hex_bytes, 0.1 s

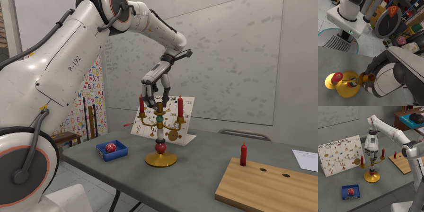R -3 113 720, 10 99 11, -88 14 -45, 22, tips 21 42 177, 34 86 178, 9 86 178, -14 61 79, -31 60 72. Base. Camera 378, 0 16 99, 100 3 0

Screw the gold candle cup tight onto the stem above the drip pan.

8008008007F87F178AD308027F380180080C801800800800800800800800800800800800800
